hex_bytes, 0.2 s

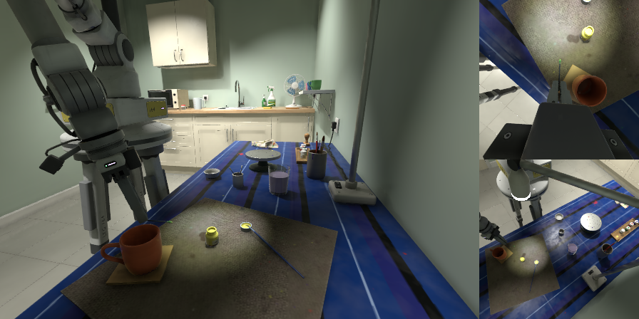R -204 226 386, 22 97 11, 44 0 -90, 4. Camera 302, -1 28 96, 100 2 0

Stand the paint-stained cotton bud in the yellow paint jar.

8A783A7A084565D63AFFA
